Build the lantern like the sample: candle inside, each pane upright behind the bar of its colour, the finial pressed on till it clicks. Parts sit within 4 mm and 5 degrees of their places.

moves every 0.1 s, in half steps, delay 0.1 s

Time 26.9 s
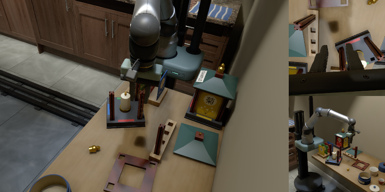C540 R503615381500600500403500523033e508545470

R568532450500520500500
R554532465498512501500
R532530480
R514520492
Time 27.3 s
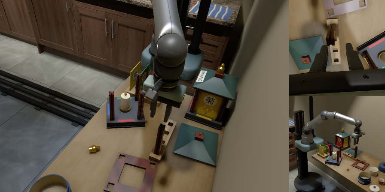C540 R518621370500600500408500539033e516554460

hold
hold
hold
hold
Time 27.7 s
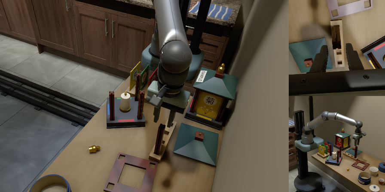C540 R520624369500600500408500539033e517555459

R500512500e489506499
R500526500e489508497
R498538501e494506495
R502542501
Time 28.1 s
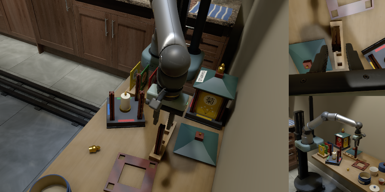C540 R520627369500600500408500539033e515556459

R502536501
R501526502501500498480
hold
R500500500500500500500
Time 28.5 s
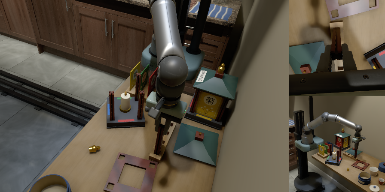C540 R520634369501600500408501539018e515557458

R500498500
R500492500500500500494
R500476500
R500458500
